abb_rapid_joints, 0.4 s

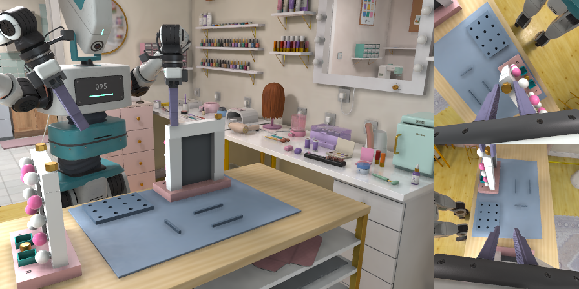R joints 138 56 -122 80 -48 86 133, 503 -301 306, 16 40 -90, 93 -36 0, 33. L joints 125 2 -113 59 -50 92 100, 511 13 264, 0 0 -100, -76 65 0, 34. Torso joints 364. Base. Camera 1338 -791 503, -61 75 -27, 78 63 1
T_ROB_R: MoveAbsJ [138.1,55.6,-122.2,80.3,-47.5,86.2,132.7], vmax, fine, tool0;
T_ROB_R: g_MoveTo 33.4;
T_ROB_L: MoveAbsJ [125.0,2.1,-113.2,59.5,-49.7,91.8,99.8], vmax, fine, tool0;
T_ROB_L: g_MoveTo 34.3;
Set_torso [364.4];
Set_base [0.0,0.0,0.0];

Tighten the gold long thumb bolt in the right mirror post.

T_ROB_R: MoveAbsJ [138.2,55.7,-122.2,80.5,-47.6,86.1,132.7], vmax, fine, tool0;
T_ROB_L: MoveAbsJ [128.0,0.6,-119.3,59.4,-43.6,89.3,142.4], vmax, fine, tool0;
Set_base [0.2,0.0,0.0];
